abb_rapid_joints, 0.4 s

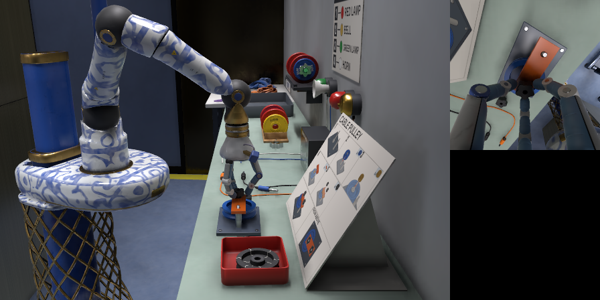R joints 35 41 53 107 -41 54 -169, 505 36 932, 0 0 -100, -90 -44 0, 32, tips 0 -24 146, 21 12 146, -21 12 146. Torso joints 554. Base. Camera 1038 -883 1345, -51 82 -27, 85 52 -3
MoveAbsJ [35.3,41.1,53.5,107.0,-41.1,53.5,-168.7], vmax, fine, tool0;
g_MoveTo 32.1;
Set_thumb [0.0,-23.9,146.1];
Set_index [20.6,12.2,146.3];
Set_middle [-21.2,11.9,146.2];
Set_torso [554.3];
Set_base [0.0,0.0,0.0];

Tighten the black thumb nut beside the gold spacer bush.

MoveAbsJ [35.8,41.7,54.2,106.9,-41.7,53.8,-169.9], vmax, fine, tool0;
g_MoveTo 27.2;
Set_thumb [0.0,-17.5,146.1];
Set_index [20.8,11.9,146.7];
Set_middle [-21.0,12.7,146.4];
Set_base [0.0,-0.1,0.0];
